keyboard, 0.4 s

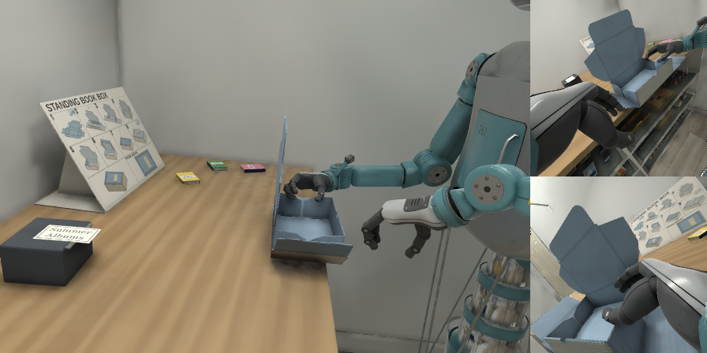R 139 366 958, -11 16 -98, -99 -13 9, 46, tips 16 16 124, 21 78 125, 4 78 125. L 265 332 646, 5 93 35, 91 10 -40, 47, tips 15 -16 125, 21 -77 125, 4 -78 126. Base. Camera 439, 3 32 95, 100 -8 0

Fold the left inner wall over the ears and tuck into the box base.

R> z8 thumb -1 0 -1 L> a22 f26 s37 i3 q8 j2
